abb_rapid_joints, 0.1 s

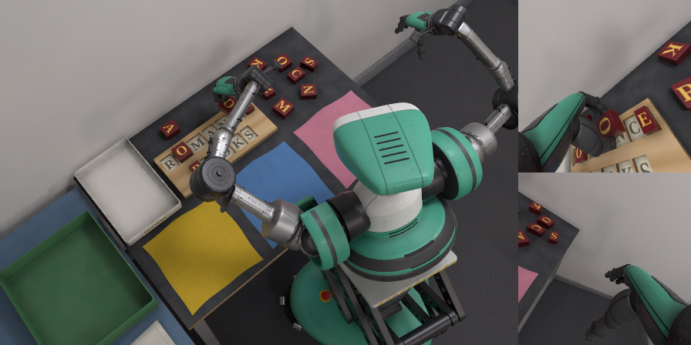R joints 74 76 -12 118 -100 100 -149, 495 -348 179, 0 0 -100, 100 0 0, 96, tips 15 -12 123, 21 106 124, 4 106 125, -13 107 122, -28 104 102. L joints 148 40 -118 100 78 -83 72, 622 208 93, -8 21 -98, -94 -33 0, 41, tips 15 -18 125, 23 -74 125, 7 -74 125, -11 -43 56, -22 -42 51. Torso joints 87. Base. Camera -265 517 1520, 40 -18 -90, -47 -88 -4
T_ROB_R: MoveAbsJ [73.9,76.3,-12.0,118.2,-99.6,100.1,-149.3], vmax, fine, tool0;
T_ROB_R: g_MoveTo 96.0;
T_ROB_R: Set_thumb [14.9,-12.0,123.1];
T_ROB_R: Set_index [21.1,105.6,124.2];
T_ROB_R: Set_middle [3.9,106.3,125.3];
T_ROB_R: Set_ring [-12.6,106.7,121.6];
T_ROB_R: Set_little [-28.2,104.4,102.2];
T_ROB_L: MoveAbsJ [147.8,39.9,-117.9,100.4,77.9,-83.4,71.8], vmax, fine, tool0;
T_ROB_L: g_MoveTo 40.8;
T_ROB_L: Set_thumb [15.0,-18.4,124.5];
T_ROB_L: Set_index [23.3,-74.2,125.4];
T_ROB_L: Set_middle [6.6,-74.3,125.5];
T_ROB_L: Set_ring [-10.5,-43.3,55.6];
T_ROB_L: Set_little [-22.0,-41.6,51.2];
Set_torso [87.0];
Set_base [0.0,0.0,0.0];

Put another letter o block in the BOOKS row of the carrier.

T_ROB_R: MoveAbsJ [73.8,76.3,-12.0,118.2,-99.6,100.0,-149.3], vmax, fine, tool0;
T_ROB_L: MoveAbsJ [148.8,38.2,-119.1,99.6,80.1,-88.2,78.4], vmax, fine, tool0;
T_ROB_L: g_MoveTo 25.8;
T_ROB_L: Set_thumb [16.2,-36.3,121.0];
T_ROB_L: Set_index [22.4,-64.5,123.5];
T_ROB_L: Set_middle [6.0,-65.4,122.6];
T_ROB_L: Set_ring [-10.8,-43.7,55.3];
T_ROB_L: Set_little [-21.3,-40.6,52.1];
